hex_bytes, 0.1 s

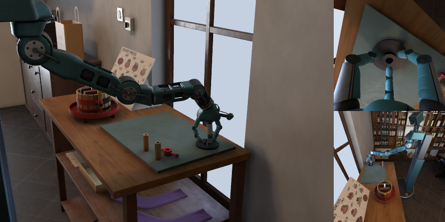R 170 643 1417, 1 100 0, -84 0 -54, 47, tips 0 -32 153, 28 16 152, -27 16 152. Base. Camera 678, 0 34 94, 100 0 0

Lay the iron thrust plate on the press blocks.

800800800800800800B808008217FF7CE7E27FE82E7E17FD800800800
